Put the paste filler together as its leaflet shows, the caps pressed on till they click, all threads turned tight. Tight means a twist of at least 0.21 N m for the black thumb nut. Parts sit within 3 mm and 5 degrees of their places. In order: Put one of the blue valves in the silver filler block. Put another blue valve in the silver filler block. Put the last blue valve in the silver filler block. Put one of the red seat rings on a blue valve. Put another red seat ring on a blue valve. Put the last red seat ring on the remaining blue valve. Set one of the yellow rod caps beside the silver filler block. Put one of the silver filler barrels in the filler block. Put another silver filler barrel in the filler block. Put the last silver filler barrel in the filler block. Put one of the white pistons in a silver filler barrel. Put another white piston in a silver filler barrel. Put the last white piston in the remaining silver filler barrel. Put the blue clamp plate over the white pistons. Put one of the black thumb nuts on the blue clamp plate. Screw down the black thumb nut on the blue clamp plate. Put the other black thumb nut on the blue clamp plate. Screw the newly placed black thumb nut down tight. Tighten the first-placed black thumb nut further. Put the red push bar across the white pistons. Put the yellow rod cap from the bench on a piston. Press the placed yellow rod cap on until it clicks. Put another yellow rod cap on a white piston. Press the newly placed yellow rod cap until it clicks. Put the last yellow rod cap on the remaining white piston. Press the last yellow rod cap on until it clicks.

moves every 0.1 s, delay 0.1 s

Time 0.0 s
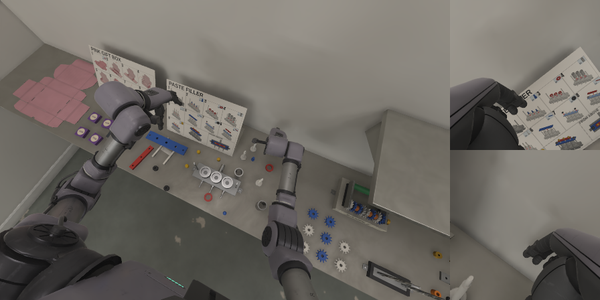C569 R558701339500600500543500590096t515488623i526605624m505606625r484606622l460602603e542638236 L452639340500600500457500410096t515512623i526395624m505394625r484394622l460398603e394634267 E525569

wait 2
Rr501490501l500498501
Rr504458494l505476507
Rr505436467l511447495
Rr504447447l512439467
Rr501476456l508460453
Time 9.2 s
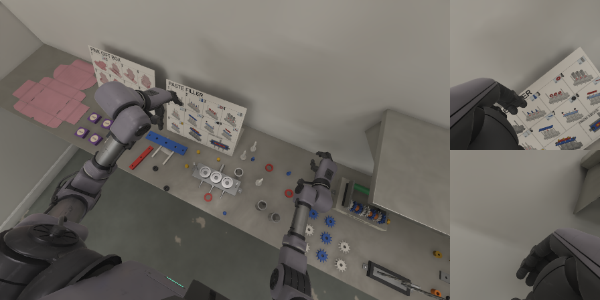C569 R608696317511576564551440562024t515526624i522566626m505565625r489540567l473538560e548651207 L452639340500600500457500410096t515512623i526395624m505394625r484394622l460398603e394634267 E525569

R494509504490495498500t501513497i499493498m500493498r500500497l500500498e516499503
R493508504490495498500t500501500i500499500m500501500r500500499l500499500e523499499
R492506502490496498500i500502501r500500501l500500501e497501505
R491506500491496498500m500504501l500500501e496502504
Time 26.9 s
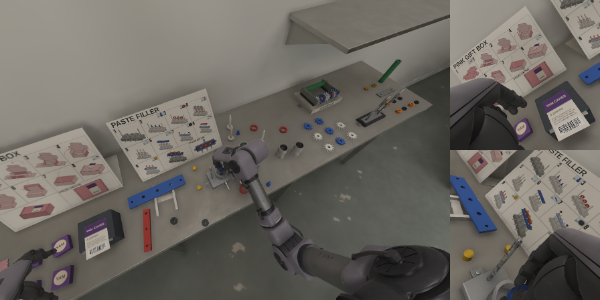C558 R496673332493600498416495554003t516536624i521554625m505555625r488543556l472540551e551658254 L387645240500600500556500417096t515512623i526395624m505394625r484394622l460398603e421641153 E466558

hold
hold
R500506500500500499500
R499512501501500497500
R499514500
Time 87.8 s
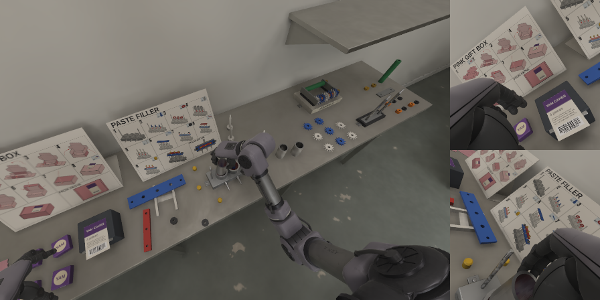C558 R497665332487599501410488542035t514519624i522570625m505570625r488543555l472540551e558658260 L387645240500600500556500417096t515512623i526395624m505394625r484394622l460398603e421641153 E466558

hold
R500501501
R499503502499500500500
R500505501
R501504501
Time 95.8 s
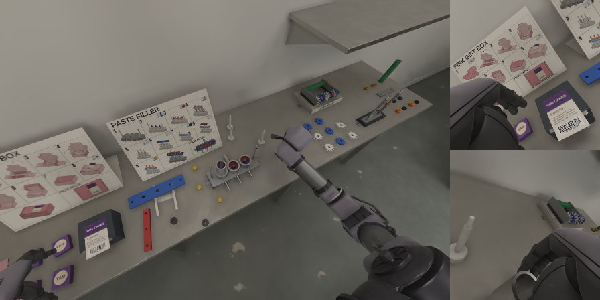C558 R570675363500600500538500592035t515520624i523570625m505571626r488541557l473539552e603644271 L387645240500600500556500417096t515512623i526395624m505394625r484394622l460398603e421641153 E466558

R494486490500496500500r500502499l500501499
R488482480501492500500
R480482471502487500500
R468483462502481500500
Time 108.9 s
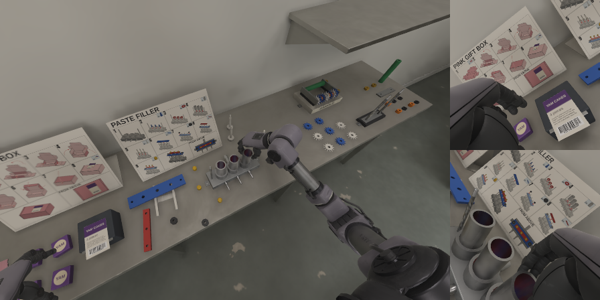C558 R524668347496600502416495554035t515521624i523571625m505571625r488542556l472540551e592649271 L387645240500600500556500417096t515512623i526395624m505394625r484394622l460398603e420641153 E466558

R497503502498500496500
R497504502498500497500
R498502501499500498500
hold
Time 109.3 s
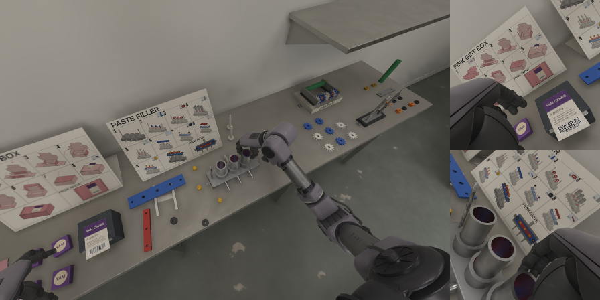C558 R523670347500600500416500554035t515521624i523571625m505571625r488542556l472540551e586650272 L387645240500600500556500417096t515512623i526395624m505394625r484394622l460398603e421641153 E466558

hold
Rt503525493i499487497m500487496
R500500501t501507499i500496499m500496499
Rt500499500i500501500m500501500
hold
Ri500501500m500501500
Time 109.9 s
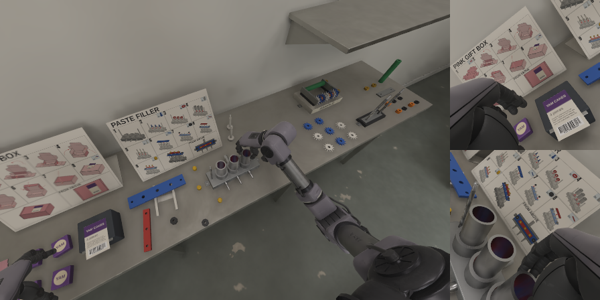C558 R523670347500600500416500554041t515518624i523573625m505574626r488542556l472540551e586650272 L387645240500600500556500417096t515512623i526395624m505394625r484394622l460398603e420641153 E466558

Rt500500499i500501500m500501500
Rt500498500i500503500m500503500
Rt500494500i501508500m500507500r500499503l500499503
Rt500494500i501507500r500499505l500499504
Rt500497500i500504500m500503500r500499505l500499504
R500498500t500504500i500496500m500496500r500499508l501498507
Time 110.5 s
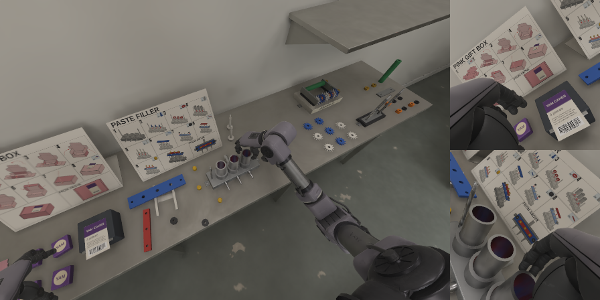C558 R523670347500600500416500554052t515513624i523580625m505580626r488541560l472539554e586650272 L387645240500600500556500417096t515512623i526395624m505394625r484394622l460398603e420641153 E466558

R500491500t500509500i499492500m500492499r500499506
R500482500t500512500i499489500m500489500
R499473503t500511500i499493500m500495500l500500501
R496468510t500499500i500499500m500499500
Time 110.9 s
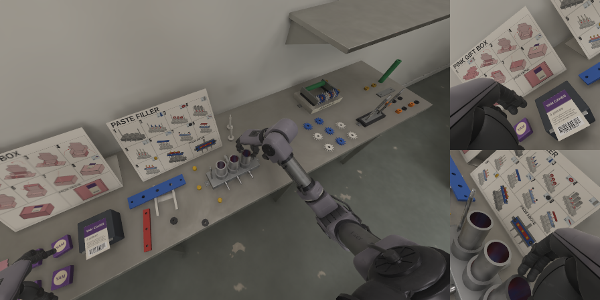C558 R523663348500600501416500554031t515523624i522570625m505570626r489540566l473537560e587649276 L387645240500600500556500417096t515512623i526395624m505394625r484394622l460398603e420641153 E466558

R489472527t501507499i500495499m500496499r500500499l500500499
R483480543t501507498i500494499m500494498r500500497l500500498
R479492552t500503500i500496500m500496500r500499500l500500501
R479502553t500502500i500499500m500499500r500500501l500500501
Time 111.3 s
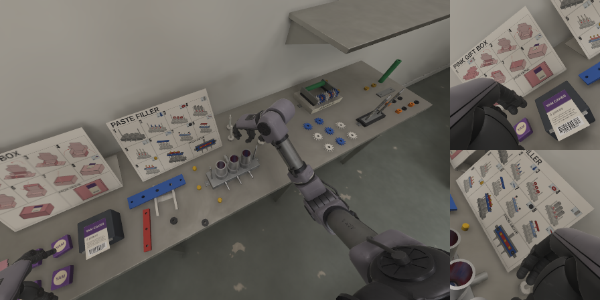C558 R516654366500600500416500554022t516529623i522565625m505566625r489540565l473537559e572644289 L387645240500600500556500417096t515512623i526395624m505394625r484394622l460398603e421641153 E466558

R481511550t501514496i500494498m500493498r500500499l500500499
R482514545t500498500i500501500m500500501r500501501l500501500
R485516537t500501500i500499500m500499500l500500499
R489516529t499492503i500504502m500504502l500500501
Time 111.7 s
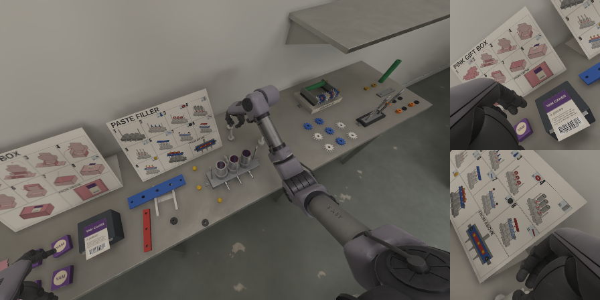C558 R509660383500600499416500554018t516531623i522564625m505564625r489540566l473538559e557635299 L387645240500600500556500417096t515512623i526395624m505394625r484394622l460398603e421641153 E466558

R493515519i500502501
R496513512
hold
R500503501
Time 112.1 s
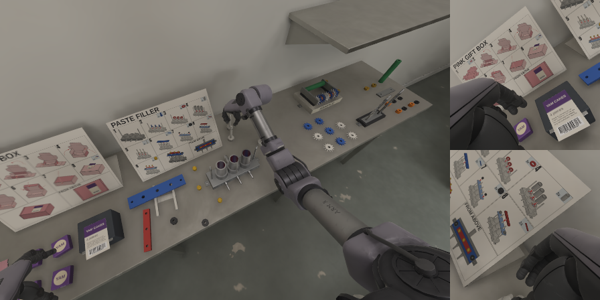C558 R508664388500600500416500554023t515528625i522566626m505566626r489541566l473538559e552632301 L387645240500600500556500417096t515512623i526395624m505394625r484394622l460398603e421641153 E466558

R500501500
hold
hold
R500502500
R500512500
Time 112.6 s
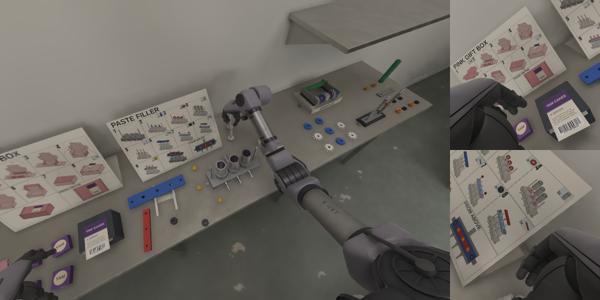C558 R508664388500600500416500554023t515528625i522566626m505566626r489541566l473538559e552632301 L387645240500600500556500417096t515512623i526395624m505394625r484394622l460398603e420641153 E466558

R501523499
R501527499
R500524499t500503500i500498500m500498500
R500519500t500506500i499494500m500494500
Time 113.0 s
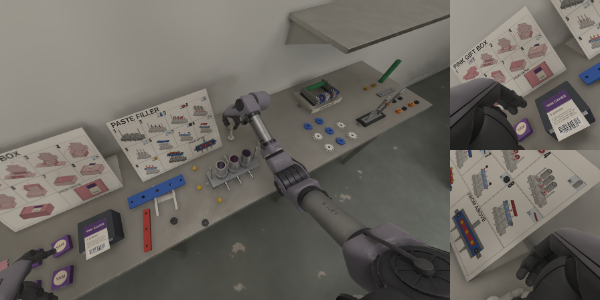C558 R508674388500600500416500554022t515528625i522566626m505566626r489541566l473538559e552634300 L387645240500600500556500417096t515512623i526395624m505394625r484394622l460398603e420641153 E466558

R500514500t500506500
R500508500t500506500i499494500m500494500
Rt500505500i499494500m500494500
Rt500505500i499494500m500494500
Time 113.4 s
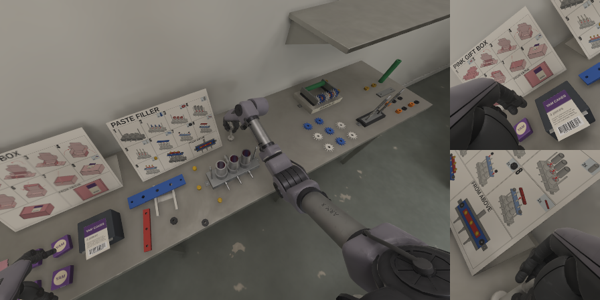C558 R508678388500600500416500554008t515535625i521559626m505558626r489541566l473538559e552634299 L387645240500600500556500417096t515512623i526395624m505394625r484394622l460398603e420641153 E466558

Ri499493500m500494500
Rt500502499i500497499m500498499
Rt501508497i500496498m500498498r500500499
Rt501513495i500495497m500497497r500500497l500500498
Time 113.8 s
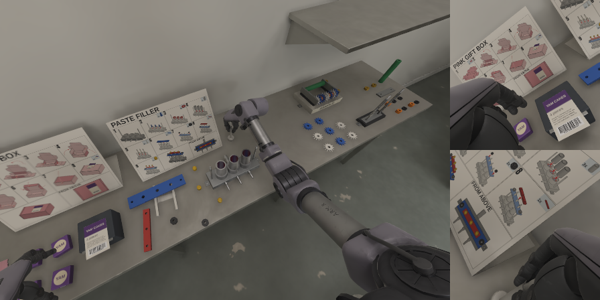C558 R508678388500600500416500554006t515534625i521555626m505555626r489541566l473538559e552634299 L387645240500600500556500417096t515512623i526395624m505394625r484394622l460398603e420641153 E466558

Rt502515495i499494497m500495497
R500496500i499493497r500500497l500500497
R500491500t502512496m500494497r500500497
R500484501l500500498
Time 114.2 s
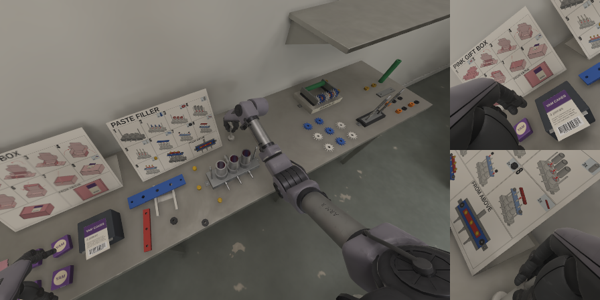C558 R508677388500600501416500554004t515537624i521556625m505556625r489541562l473538557e552634299 L387645240500600500556500417096t515512623i526395624m505394625r484394622l460398603e420641153 E466558

R500479501r500500497l500500498
R500484501
Rm500494498r500501497l500500498
hold
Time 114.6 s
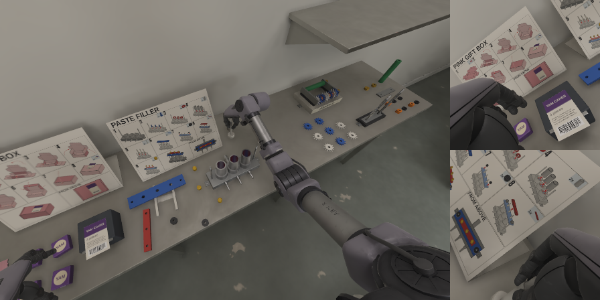C558 R508671388500600501416500554004t515537624i521556625m505555625r488541559l473538555e552633300 L387645240500600500556500417096t515512623i526395624m505394625r484394622l460398603e420641153 E466558

Rr500501497l500501498
R500498500
R500491498
R501482495500499500500t501512496r500501499l500501498
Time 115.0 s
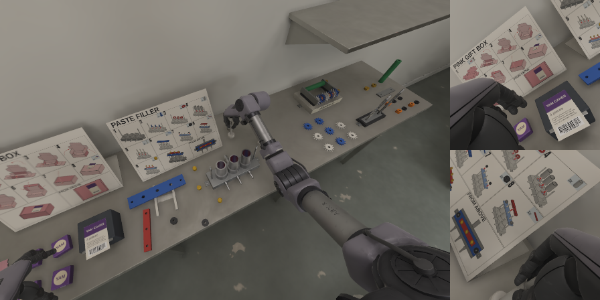C558 R508670388500600500416500554004t515537624i521556625m505555625r488542557l473539553e553633300 L387645240500600500556500417096t515512623i526395624m505394625r484394622l460398603e420641153 E466558

R501473488500498500500
R501467479500496500500
R501465464500494501500
R503465452500492501500
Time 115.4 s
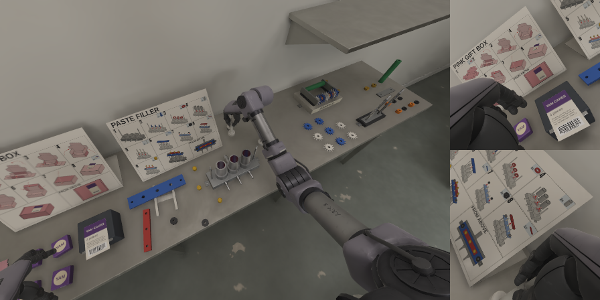C558 R508658381500600501414499551004t515537624i521556625m505555625r488543556l472539551e557637297 L387645240500600500556500417096t515512623i526395624m505394625r484394622l460398603e420641153 E466558

R504470444499491501500
R503474440499491502500
R502482443499491502500
R503488447499491501500
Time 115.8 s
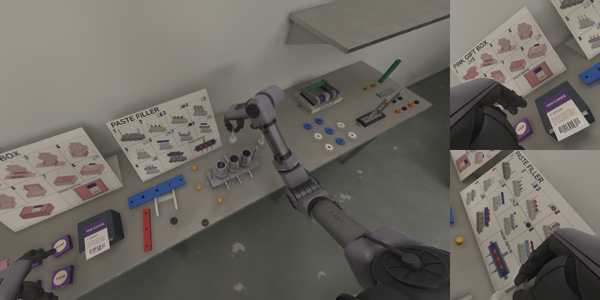C558 R509646358497600502408497540004t515537624i521556625m505555626r488543556l472539551e567644289 L387645240500600500556500417096t515512623i526395624m505394625r484394622l460398603e420641153 E466558

R502494456499493501500
R502499466499494501500
R501505479
R501508490
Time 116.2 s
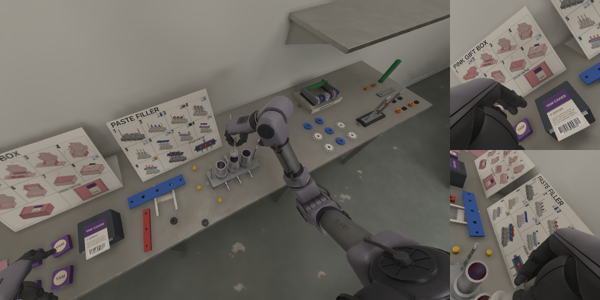C558 R510644341496600502405496531004t515537624i521556625m505555626r488543556l472539551e573647283 L387645240500600500556500417096t515512623i526395624m505394625r484394622l460398603e420641153 E466558

R500506497
hold
R499501500500499500500
hold
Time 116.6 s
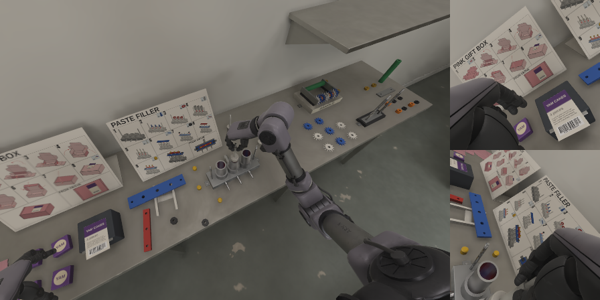C558 R511646340496600501405496531004t515537624i521556625m505555626r488543556l472539551e574648282 L387645240500600500556500417096t515512623i526395624m505394625r484394622l460398603e420641153 E466558

R500500500
hold
R500501501501500500500
R500503501502500500500
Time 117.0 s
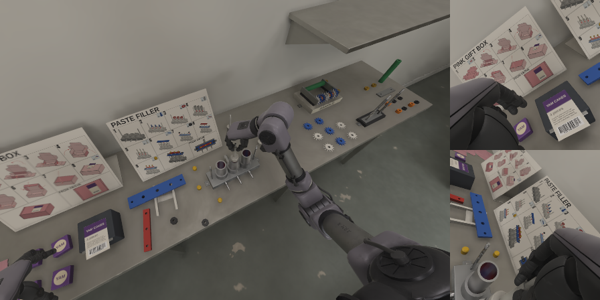C558 R510646340496600501405496530004t515537624i521556625m505555626r488543556l472539551e574648282 L387645240500600500556500417096t515512623i526395624m505394625r484394622l460398603e420641153 E466558

R500504501
R500505500
R500509500
R500513500
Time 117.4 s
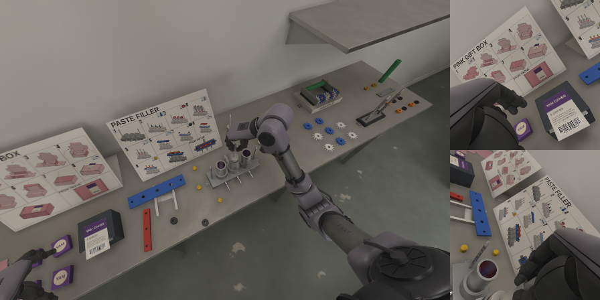C558 R510648340496600503405495530004t515537624i521556625m505555626r488543556l472539551e574649280 L387645240500600500556500417096t515512623i526395624m505394625r484394622l460398603e420641153 E466558

R500517500
R500519500
R500519500
R500518500
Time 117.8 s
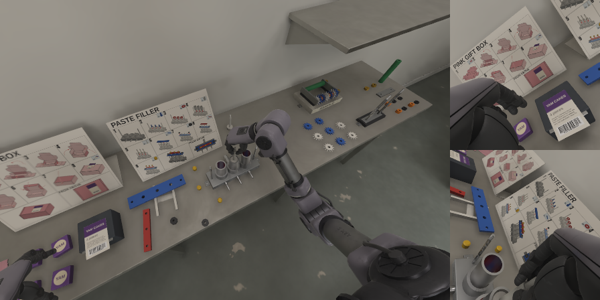C558 R510655340496600503405495530004t515537624i521556625m505555626r488543556l472539551e574651276 L387645240500600500556500417096t515512623i526395624m505394625r484394622l460398603e420641153 E466558

R500515500
R500513499
R500509500
R500505500
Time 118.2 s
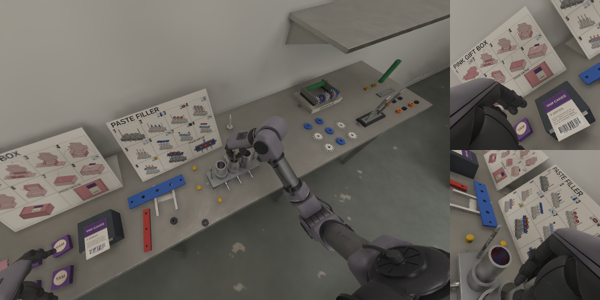C558 R510662340496600503405495530004t515537624i521556625m505555626r488543556l472539551e574652273 L387645240500600500556500417096t515512623i526395624m505394625r484394622l460398603e420641153 E466558

R500502500
hold
hold
hold
Rt501506498i500496499m500497498
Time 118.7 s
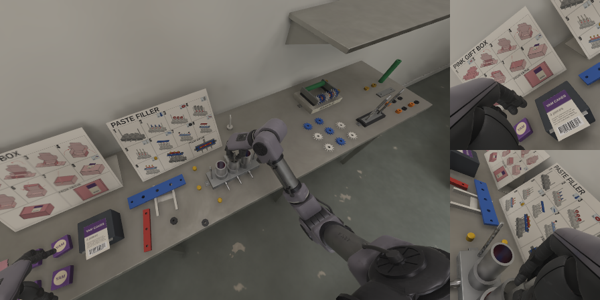C558 R510662340496600503405495530004t515537624i521556625m505555626r488543556l472539551e574653273 L387645240500600500556500417096t515512623i526395624m505394625r484394622l460398603e420641153 E466558

Rt500501500i500499500m500499500
Rt500499500i500501500m500501500
Rm500501500
Rt500499500i500501500m500501500
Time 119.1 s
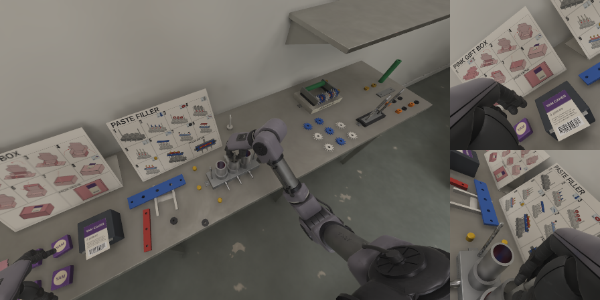C558 R510662340496600503405495530007t515535625i521558626m505557626r488543556l472539551e574653273 L387645240500600500556500417096t515512623i526395624m505394625r484394622l460398603e420641153 E466558

Ri500501500m500502500
Rt500495500i501506500m500506500
Rt500494499i501507499m500508499r500498505l500499504
Rt500496500i500505500m500505500r500499505l501498505
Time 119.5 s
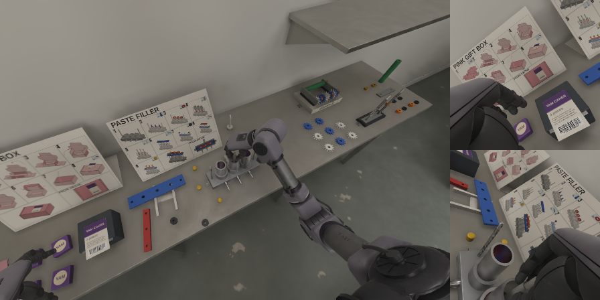C558 R510662340496600503405495530015t515532624i522562625m505562625r488542557l472539552e574653273 L387645240500600500556500417096t515512623i526395624m505394625r484394622l460398603e420641153 E466558

Rm500502500r500500506l501498505
R500496500t500498500i500502500m500501500r500499505l500499505
R500487500m500502500r500499505
R500476501
